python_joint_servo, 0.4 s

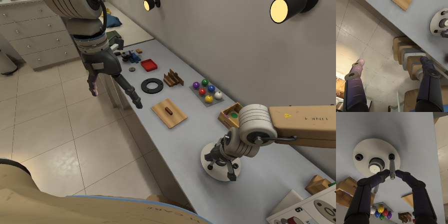R joints 87 5 -116 98 -61 -16 72, 357 -82 894, 16 6 -98, -33 94 1, 9, tips 0 -12 145, 0 14 146. L joints 133 40 -105 124 -84 34 -99, 311 267 1174, 0 0 -100, 0 -100 0, 126, tips 0 75 146, 0 -74 147. Torso joints 600. Base. Camera 89 27 1464, 60 21 -77, 33 -94 0
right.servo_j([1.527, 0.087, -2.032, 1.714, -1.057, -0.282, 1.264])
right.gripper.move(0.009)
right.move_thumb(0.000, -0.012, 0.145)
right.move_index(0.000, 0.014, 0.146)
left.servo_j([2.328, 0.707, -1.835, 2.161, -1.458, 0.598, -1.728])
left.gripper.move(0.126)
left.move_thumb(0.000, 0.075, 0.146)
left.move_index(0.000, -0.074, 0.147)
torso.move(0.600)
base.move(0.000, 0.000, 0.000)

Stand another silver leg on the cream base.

right.servo_j([1.526, 0.097, -2.034, 1.719, -1.053, -0.285, 1.257])
right.gripper.move(0.000)
right.move_thumb(0.000, 0.003, 0.139)
right.move_index(0.000, -0.008, 0.135)
